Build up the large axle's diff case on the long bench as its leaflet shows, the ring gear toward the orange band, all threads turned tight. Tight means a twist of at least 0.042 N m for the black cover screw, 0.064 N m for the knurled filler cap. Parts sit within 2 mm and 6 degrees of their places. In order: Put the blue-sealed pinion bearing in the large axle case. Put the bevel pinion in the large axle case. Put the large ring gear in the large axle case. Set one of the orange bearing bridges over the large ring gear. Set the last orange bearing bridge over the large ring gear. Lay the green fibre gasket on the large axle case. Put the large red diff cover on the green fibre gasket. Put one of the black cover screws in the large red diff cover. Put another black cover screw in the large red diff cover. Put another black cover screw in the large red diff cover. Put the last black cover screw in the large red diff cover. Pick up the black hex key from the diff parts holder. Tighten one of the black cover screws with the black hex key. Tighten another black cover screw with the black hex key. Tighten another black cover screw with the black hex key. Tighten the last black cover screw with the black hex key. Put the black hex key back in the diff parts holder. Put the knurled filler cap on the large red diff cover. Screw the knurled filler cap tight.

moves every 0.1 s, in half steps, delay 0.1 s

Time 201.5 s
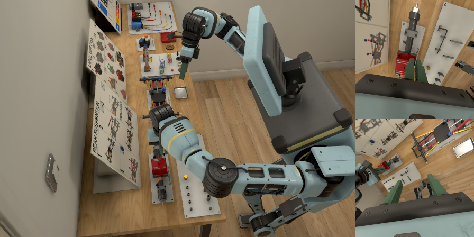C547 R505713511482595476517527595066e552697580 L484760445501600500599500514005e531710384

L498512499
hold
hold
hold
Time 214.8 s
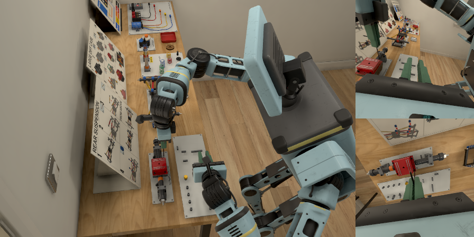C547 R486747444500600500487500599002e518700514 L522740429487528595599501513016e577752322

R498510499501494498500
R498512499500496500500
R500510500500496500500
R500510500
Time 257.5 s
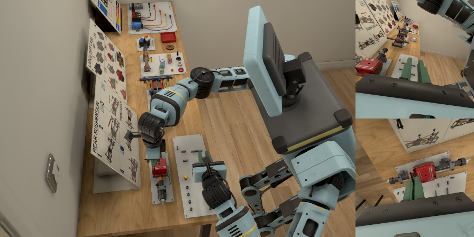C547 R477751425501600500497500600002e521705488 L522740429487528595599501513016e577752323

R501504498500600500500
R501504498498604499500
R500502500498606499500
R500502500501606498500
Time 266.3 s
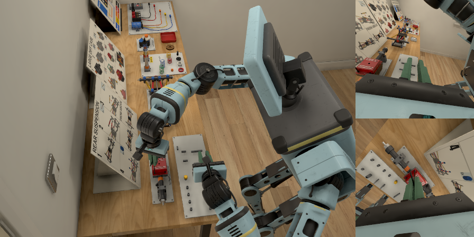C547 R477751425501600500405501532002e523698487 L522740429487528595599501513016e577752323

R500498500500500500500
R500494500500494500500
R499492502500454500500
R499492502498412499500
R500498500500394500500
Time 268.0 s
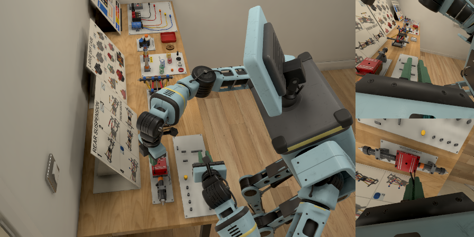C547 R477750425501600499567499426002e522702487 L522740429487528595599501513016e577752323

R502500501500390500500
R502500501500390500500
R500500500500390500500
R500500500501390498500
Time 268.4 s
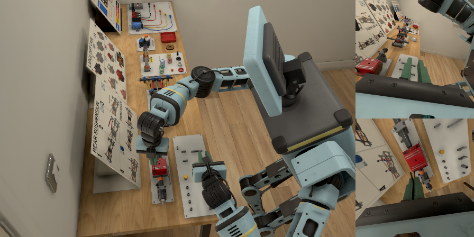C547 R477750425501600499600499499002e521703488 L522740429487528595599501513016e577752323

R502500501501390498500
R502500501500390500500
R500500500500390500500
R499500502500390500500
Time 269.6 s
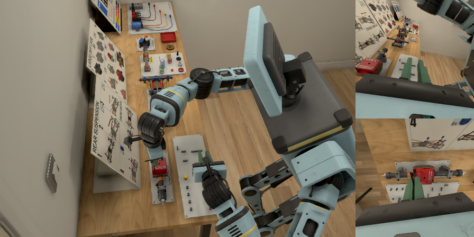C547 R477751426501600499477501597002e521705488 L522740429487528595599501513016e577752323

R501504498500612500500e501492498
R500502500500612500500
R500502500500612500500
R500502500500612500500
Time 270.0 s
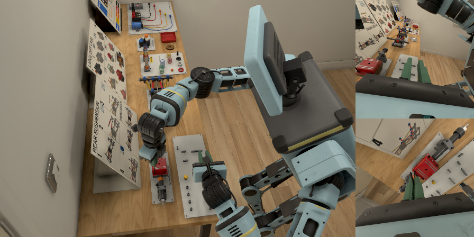C547 R477751425501600500555500584002e521704488 L522740429487528595599501513016e577751323

R500502500500610500500
R500502500500610500500
R500502500500610500500
R500502500500610500500
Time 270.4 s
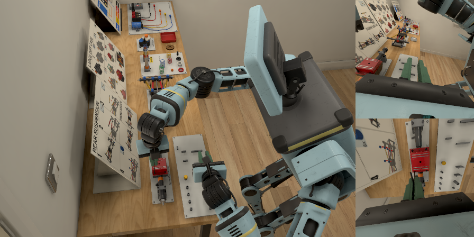C547 R477751425501600500599499516002e521704488 L522740429487528595599501513016e577751323

R500502500500612500500
R500502500500612500500
R500502500500610500500
R499502502499610497500
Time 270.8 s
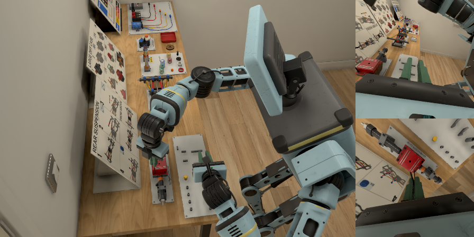C547 R477751425501600500578499437002e521703488 L522740429487528595599501513016e577751323

R499502502499610497500e503492499
R500502500500610500500
R500502500502612501500
R500500500500610500500
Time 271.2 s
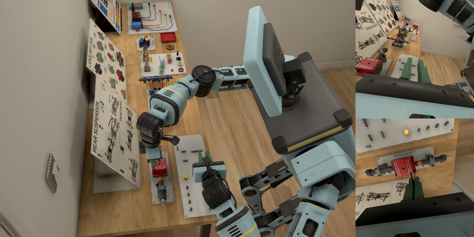C547 R477751425501600499506499400002e522702488 L522740429487528595599501513016e577752323

R500500500500610500500
R502500501500610500500
R502500501500610500500
R502500501500608500500
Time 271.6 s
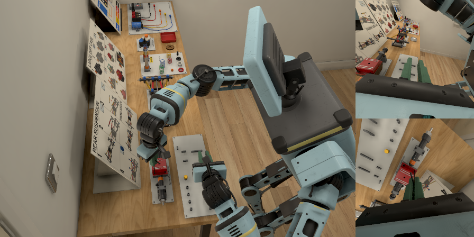C547 R477751425501600500430500429002e522701487 L522740429487528595599501513016e577752323

R500500500500610500500
R500500500500610500500
R500500500498604499500
R500500500500564500500
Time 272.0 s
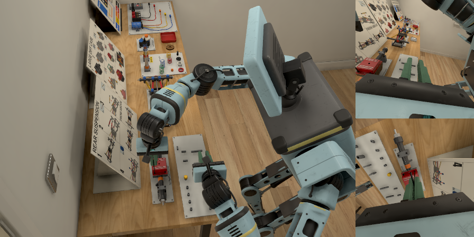C547 R477751425501600500400501503002e522700487 L522740429487528595599501513016e577752323

R500500500500522500500
hold
hold
R500496500
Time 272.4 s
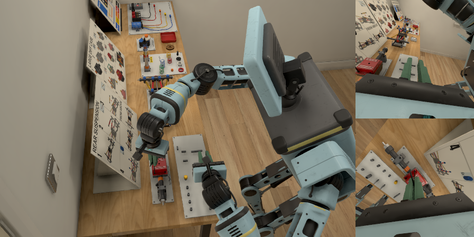C547 R477751426501600500405501532002e522699487 L522740429487528595599501513016e577752323

R500492500500492500500
R500492500500454500500
R500494500500414500500
R499500502500394500500
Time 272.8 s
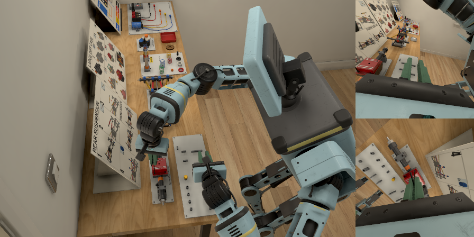C547 R477750425501600499400501508002e522699487 L522740429487528595599501513016e577752323

R498500499500390500500
R498500499500392500500
R500500500500390500500
R501500498500390500500
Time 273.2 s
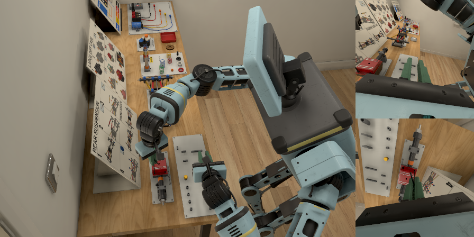C547 R477750426501600499426501432002e522700487 L522740429487528595599501513016e577752323

R498500499500390500500
R501500498500390500500
R501502498500390500500
R500502500500390500500
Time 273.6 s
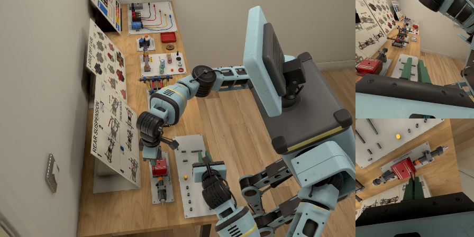C547 R477750425501600500500500400002e522702487 L522740429487528595599501513016e577752323

R501500498500390500500
R501498498500390500500
R501500498500388500500
R502500501500390500500
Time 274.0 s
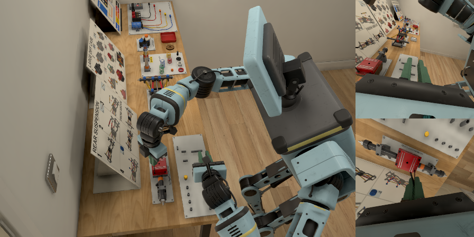C547 R477750425501600500574499433002e522703487 L522740429487528595599501513016e577752323

R502500501500390500500
R500500500500390500500
R500500500501392498500
R502500501501390498500
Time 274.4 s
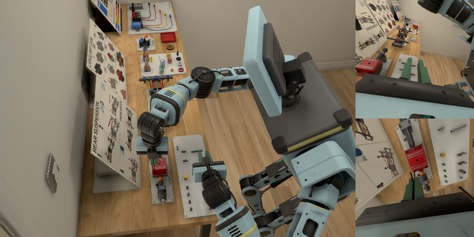C547 R477750425501600500599499510002e521704487 L522740429487528595599501513016e577752323

R502500501500390500500
R499500502500390500500
R499500502500390500500
R500500500500390500500
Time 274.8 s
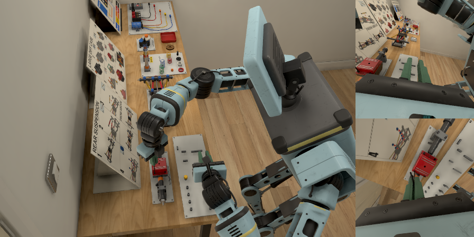C547 R477750425501600500560500580002e521704488 L522740429487528595599501513016e577752323

R500500500500390500500
R500500500500390500500
R499502502500398500500
R499508502501436498500
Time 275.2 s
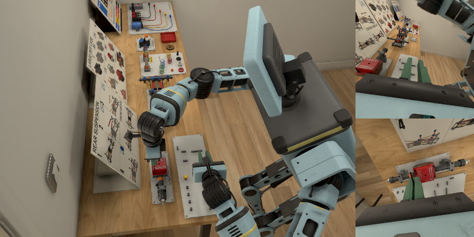C547 R477750425501600499481501598002e521705488 L522740429487528595599501513016e577752323

R502512501501486498500
R503508499500542500500
R501504498500588500500e499492502
R501504498500608500500
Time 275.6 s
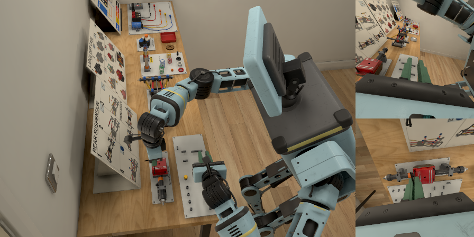C547 R477751426501600499486501599002e521706488 L522740429487528595599501513016e577752323

R501504498500610500500
R501502498500610500500
R500502500501612498500
R500502500500612500500
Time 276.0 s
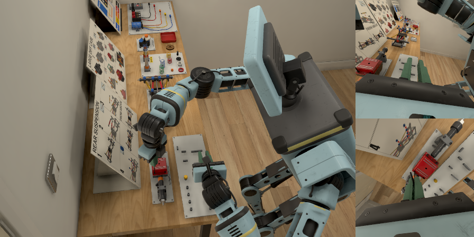C547 R477751425501600500563500577002e521704488 L522740429487528595599501513016e577752323

R500502500500610500500
R500502500500612500500
R500502500500612500500
R500502500500610500500
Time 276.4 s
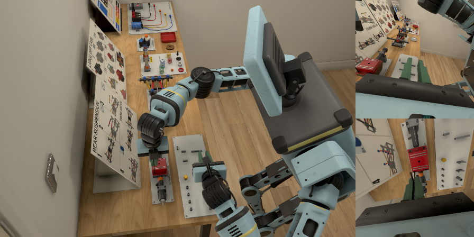C547 R477751425501600500600499505002e521704488 L522740429487528595599501513016e577752323

R500502500500610500500
R500502500500612500500
R500502500500610500500
R499502502500610500500
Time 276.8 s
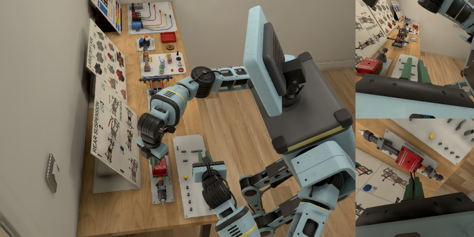C547 R477751425501600500570499429002e521703488 L522740429487528595599501513016e577752323

R499502502500608500500
R499502502499610497500e501490496
R499502502499610497500
R500502500500610500500
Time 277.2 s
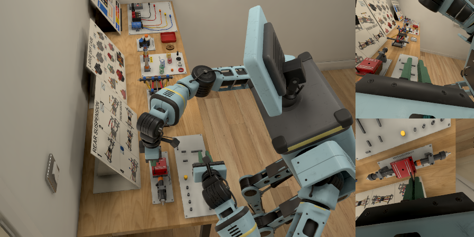C547 R477751425502600499495499400002e522702488 L522740429487528595599501513016e577752323

R502502501502610501500
R500502500500608500500
R500502500500610500500
R500502500500610500500
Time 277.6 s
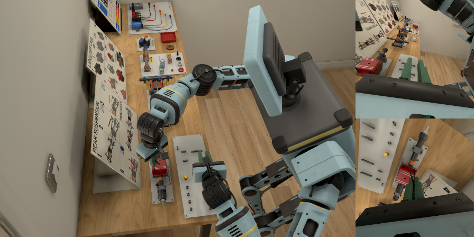C547 R477751425501600499423500436002e522701488 L522740429487528595599501513016e577752323

R502502501500610500500
R502502501500610500500
R500502500500604500500
R500502500500564500500
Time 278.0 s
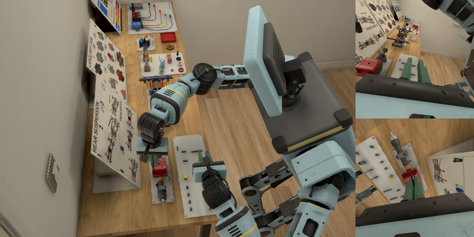C547 R477751426501600499401501514002e522699488 L522740429487528595599501513016e577752323

R500502500500522500500
hold
hold
R500496500
R500492500500492500500
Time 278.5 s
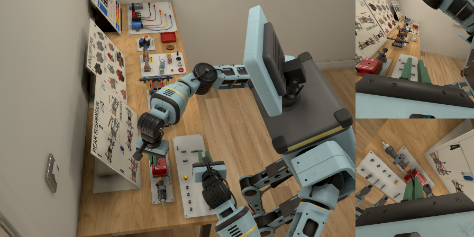C547 R477751426501600500405501532002e522699488 L522740429487528595599501513016e577752323

R500492500500454500500
R498496499500412500500
R497500501500394500500
R498500499500390500500
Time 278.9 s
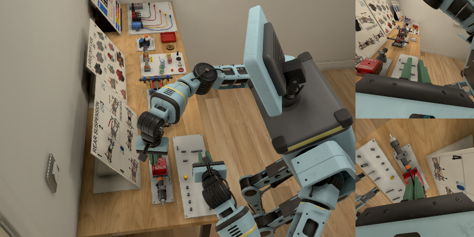C547 R477750426501600499400501499002e522699488 L522740429487528595599501513016e577752323

R498500499500390500500
R500500500500390500500
R501500498500388500500
R500500500500390500500
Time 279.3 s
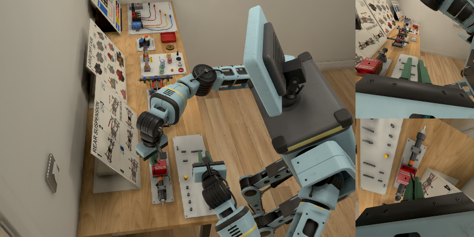C547 R477750425501600499434500425002e522701488 L522740429487528595599501513016e577752323

R501500498500390500500
R501500498500390500500
R500500500500390500500
R500500500500390500500
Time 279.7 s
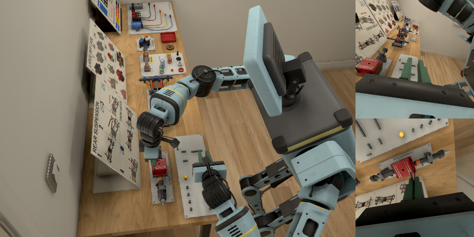C547 R477750425501600499511499401002e522702487 L522740429487528595599501513016e577752323

R501500498500390500500
R501500498500390500500
R501500498500390500500
R500500500500390500500
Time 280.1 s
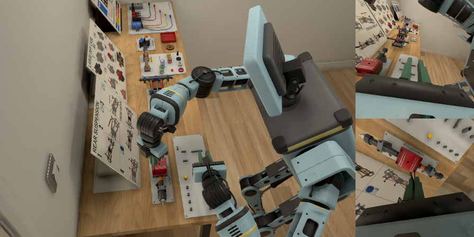C547 R477750425501600500581499441002e522703487 L522740429487528595599501513016e577752323

R502502501500390500500
R502500501500390500500
R500500500500390500500
R500500500500390500500
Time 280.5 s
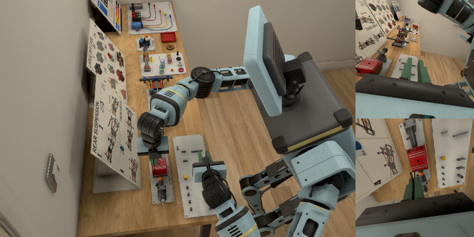C547 R477750425501600499598499521002e521704488 L522740429487528595599501513016e577752323

R501500503501390498500
R501500503501392498500
R500500500500392500500
R500500500500390500500
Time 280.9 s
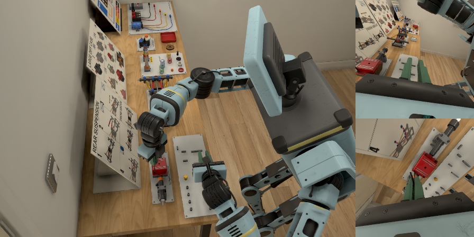C547 R477750425502600500551500586002e521705488 L522740429487528595599501513016e577752323

R499500502500390500500
R499502502500398500500
R500506500500436500500
R501512498500486500500
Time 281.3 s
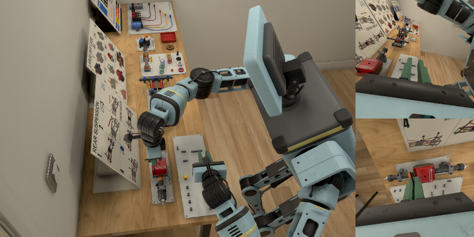C547 R477750426501600499472501596002e521705488 L522740429487528595599501513016e577752323

R501508498500542500500
R501504498500586500500
R501504498500606500500
R501504498500612500500
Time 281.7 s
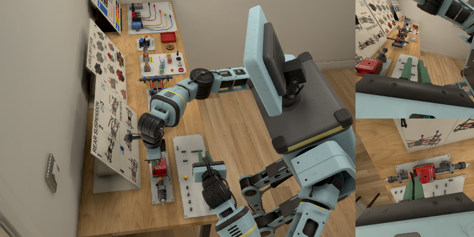C547 R477751425501600500495500600002e521706488 L522740429487528595599501513016e577752323

R500502500498612499500e502492501 Le501500498
R500502500498612499500
R501502498500612500500
R501502498500612500500
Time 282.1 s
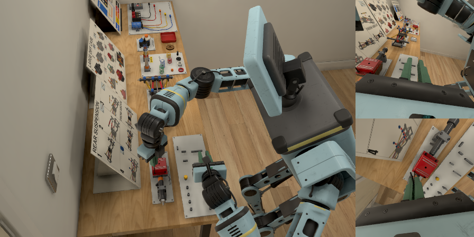C547 R477751425501600499571500571002e521704488 L522740429487528595599501513016e577752322

R500502500500610500500
R500502500500610500500
R500502500500612500500
R500502500500610500500
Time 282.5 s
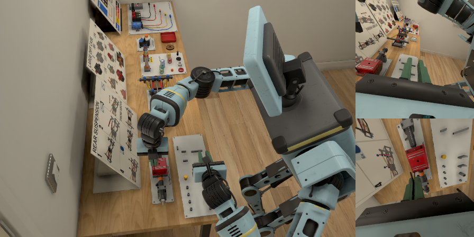C547 R477751425501600499600499495002e521704488 L522740429487528595599501513016e577752322

R498502499500610500500
R498502499500610500500
R500502500500610500500
R500502500500612500500
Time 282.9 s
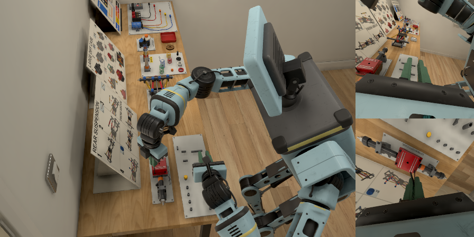C547 R477751425501600500563499423002e522703487 L522740429487528595599501513016e577752322

R499502502498610499500
R499502502500610500500
R500502500500610500500e503490499
R500502500500610500500
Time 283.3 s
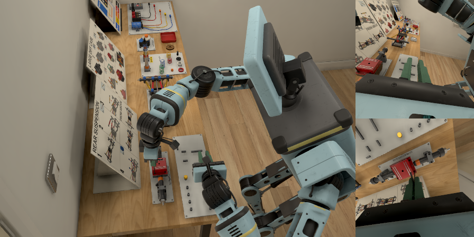C547 R477751425501600499485499401002e522703488 L522740429487528595599501513016e577752322

R500502500500608500500
R500502500500610500500
R502502501500610500500
R502500501500608500500
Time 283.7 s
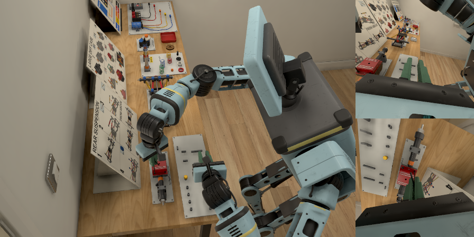C547 R477751425501600500417501445002e522701487 L522740429487528595599501513016e577752322

R500502500500608500500
R500502500500602500500
R500502500500564500500
R500500500500522500500
